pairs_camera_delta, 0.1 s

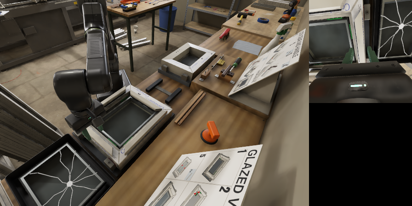R -222 107 558, -4 69 72, -62 55 -56, 42. Base. Camera 1458, 4 -69 -72

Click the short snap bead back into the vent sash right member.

position x=+0 y=+3 z=+3 | base forward=+0 left=+0 turn_left=+0.0
